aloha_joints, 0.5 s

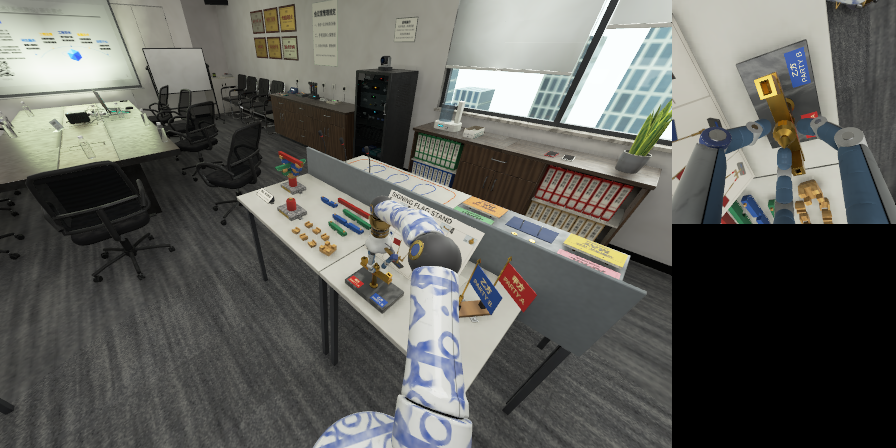R joints 33 59 33 57 -32 70 -72, 645 -193 134, 1 -3 -100, 35 94 -2, 35, tips 0 -25 146, 22 12 146, -22 13 147. Torso joints 537. Base. Camera 25 128 799, 79 -21 -58, -26 -97 0
[0.573, 1.037, 0.583, 1.001, -0.556, 1.220, -1.263, 0.25, 0.000, -0.025, 0.146, 0.022, 0.012, 0.146, -0.022, 0.013, 0.147, 0.537, 0.000, 0.000, 0.000]

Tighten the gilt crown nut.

[0.650, 1.099, 0.788, 0.990, -0.739, 1.285, -2.322, 0.25, 0.000, -0.026, 0.146, 0.023, 0.012, 0.147, -0.022, 0.014, 0.147, 0.537, 0.000, 0.000, 0.000]
